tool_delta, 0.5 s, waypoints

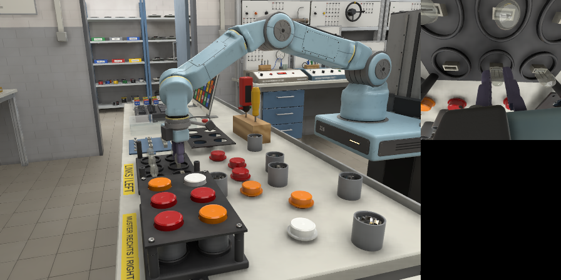R -93 291 825, -1 100 1, -50 -2 87, 18. Base. Camera 335, -1 28 96, 100 3 0

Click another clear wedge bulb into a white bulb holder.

R500500501500500500515 B500500500
